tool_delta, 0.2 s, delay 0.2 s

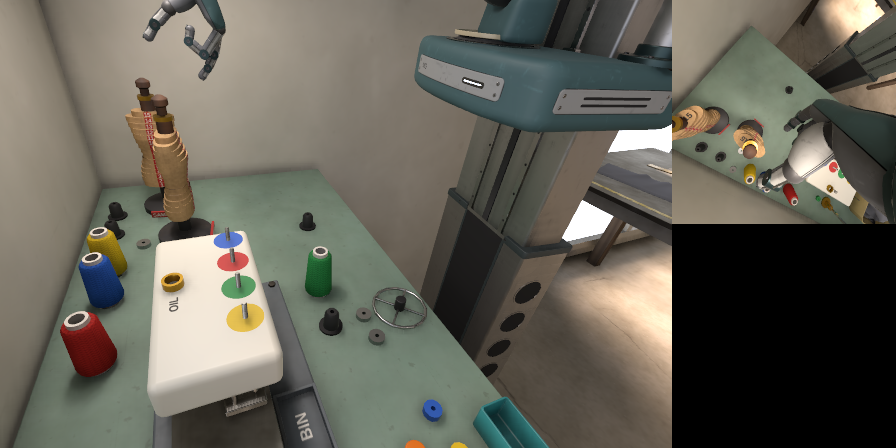R -263 92 646, -59 80 -16, 77 61 21, 55, tips 16 -1 125, 15 94 126, 7 44 74. Base. Camera 478, 4 54 84, 100 -7 0

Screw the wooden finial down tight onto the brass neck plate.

R491514477499500500499t500500500i500500500m500500499 B500500500
